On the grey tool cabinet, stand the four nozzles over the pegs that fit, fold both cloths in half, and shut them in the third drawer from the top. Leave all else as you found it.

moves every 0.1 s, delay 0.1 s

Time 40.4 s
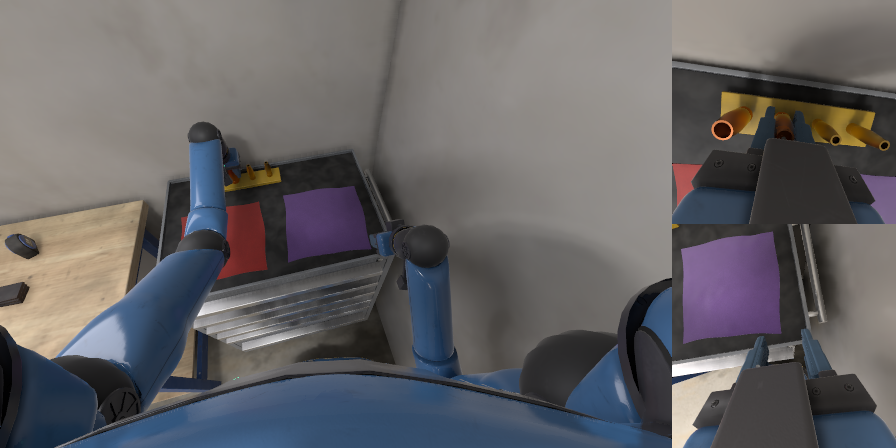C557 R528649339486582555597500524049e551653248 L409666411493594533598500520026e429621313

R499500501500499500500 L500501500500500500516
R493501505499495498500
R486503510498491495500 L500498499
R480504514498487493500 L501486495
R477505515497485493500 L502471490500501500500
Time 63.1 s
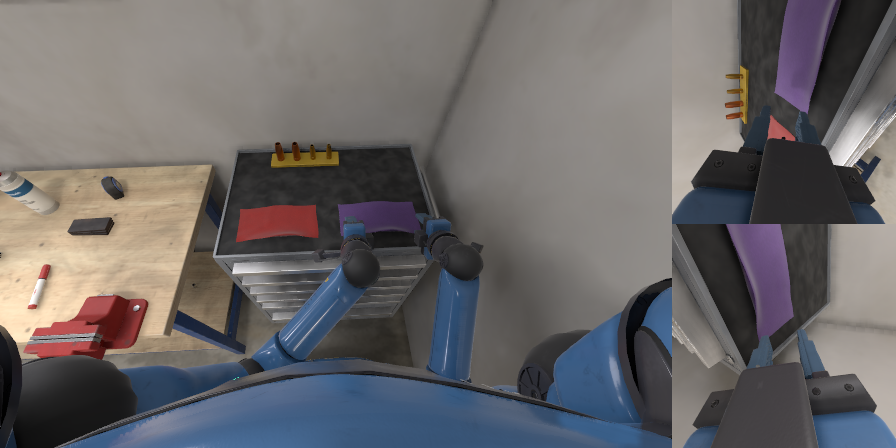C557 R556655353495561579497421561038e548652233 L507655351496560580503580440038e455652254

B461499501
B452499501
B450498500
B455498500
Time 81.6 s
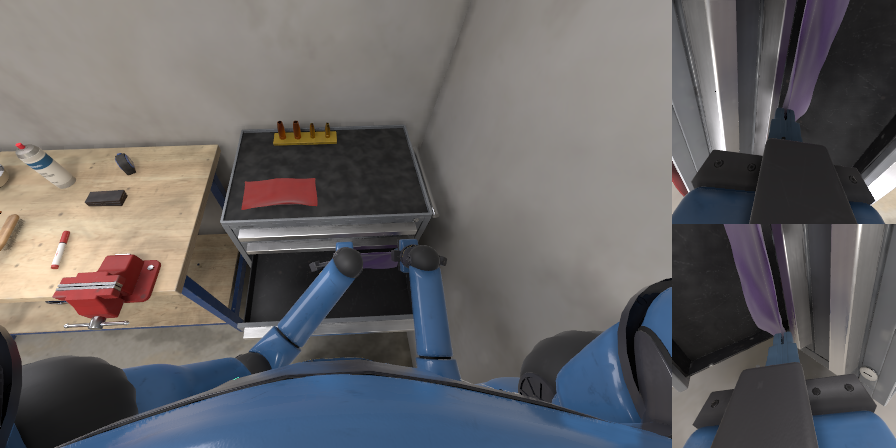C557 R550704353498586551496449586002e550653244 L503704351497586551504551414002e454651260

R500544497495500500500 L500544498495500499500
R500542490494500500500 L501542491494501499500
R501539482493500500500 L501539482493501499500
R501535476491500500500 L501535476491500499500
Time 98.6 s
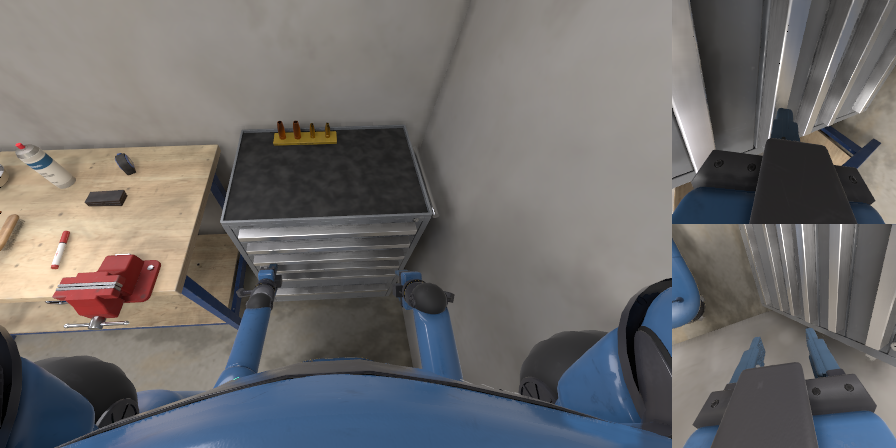C557 R547696324498588548496452588060e552647216 L437733357496558581503581442000e443653243

hold
hold
L501497491498500500512
L501492480496500500532
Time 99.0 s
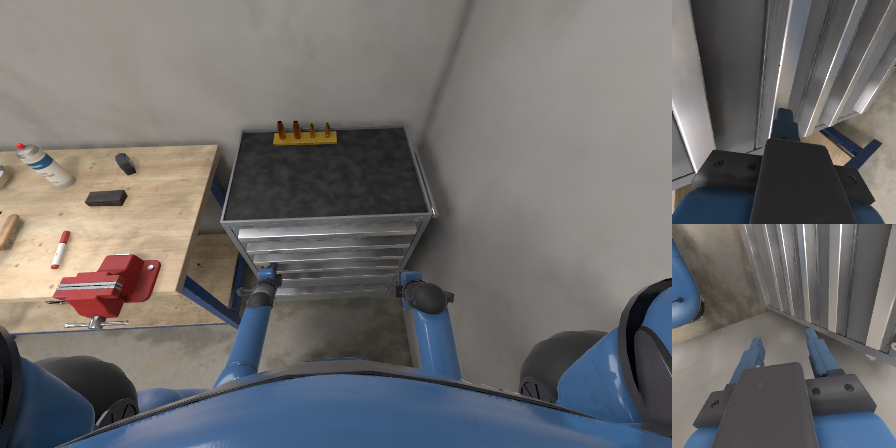C557 R547696324498588548496452588060e552647216 L437733357496558581503581442000e443653242

L502488469493500500500
L502485463492500500540
L502484462492500499531
L502485464492500499527
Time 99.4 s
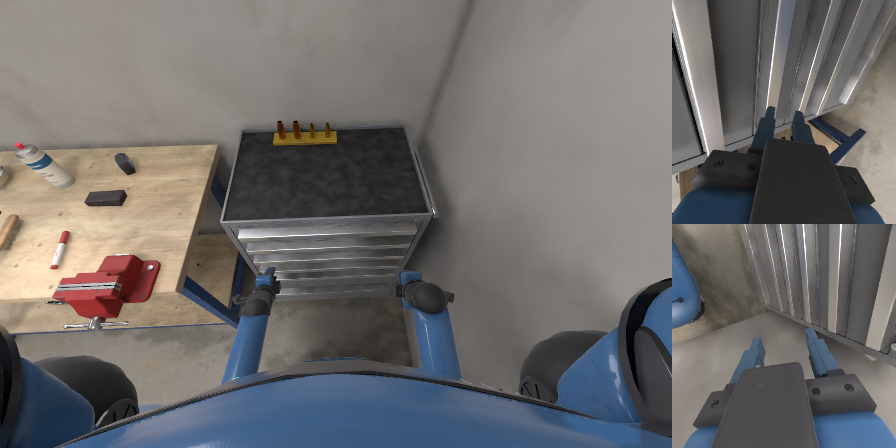C557 R547696324498588548496452588060e552647216 L438728345496566575503575434033e443652229

L501488472494500500500
L501492481496500500500
L501496490
L500499497499500500500
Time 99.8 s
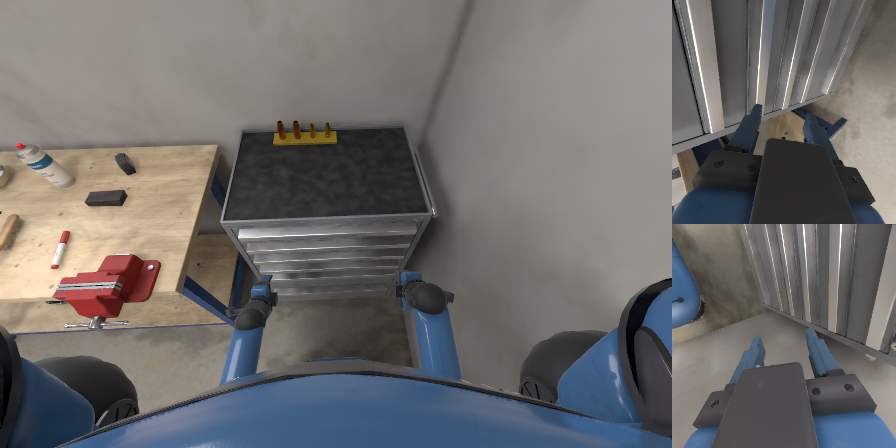C557 R547696324498588548496452588060e552647216 L439722331497573569503569427060e444649217

L500500500
hold
hold
hold
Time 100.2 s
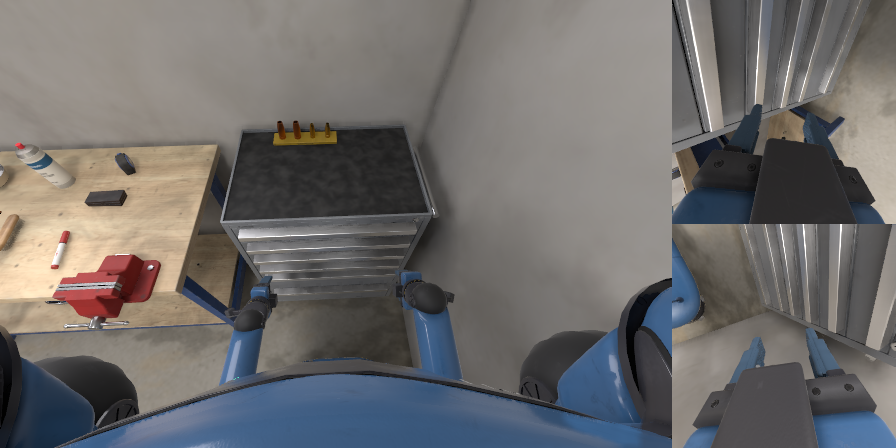C557 R547696324498588548496452588060e552647216 L439722331497573568503568427060e444649217

hold
hold
hold
hold
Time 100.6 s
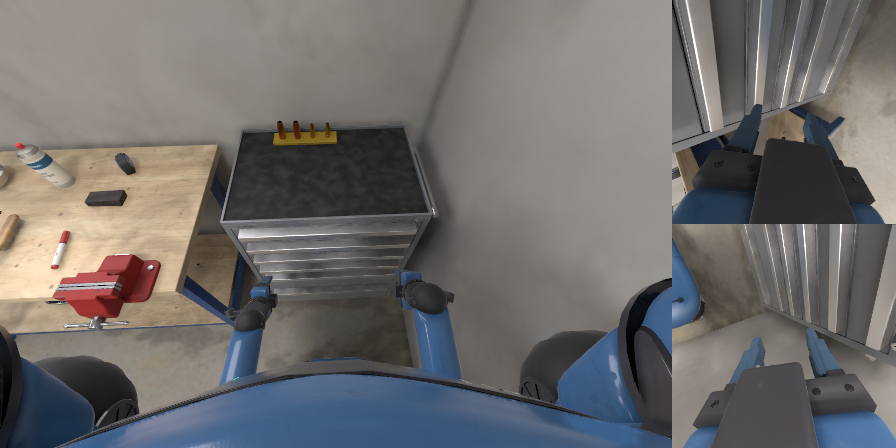C557 R547696324498588548496452588060e552647216 L439722331497573568503568427060e444649217

hold
hold
hold
hold
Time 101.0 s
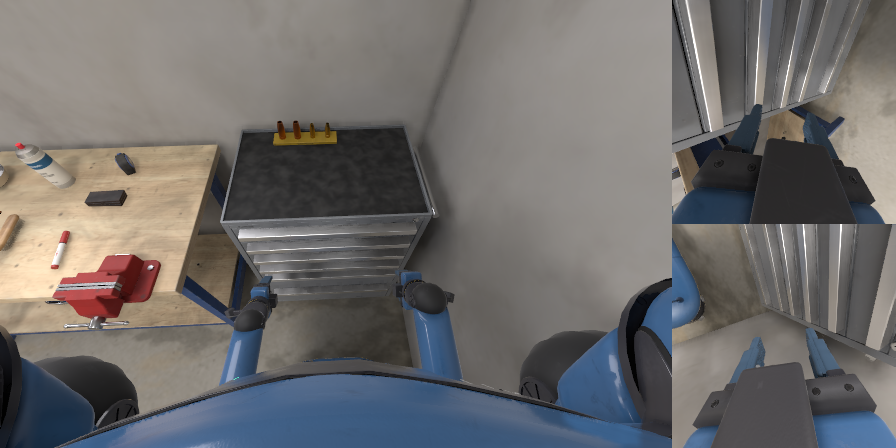C557 R547696324498588548496452588060e552647216 L439722331497573568503568427060e444649217

done
